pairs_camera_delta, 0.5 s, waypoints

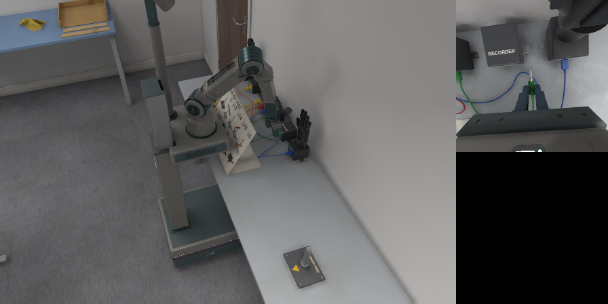R 256 -99 1980, 18 63 75, 29 70 -66, 12. Base. Camera 1465, -2 -69 -72

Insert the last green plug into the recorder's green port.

position x=-12 y=+3 z=+57 rotation rx=-0.5 ry=-0.3 rz=-1.1 grip=-12 | base forward=+0 left=+0 turn_left=+0.0
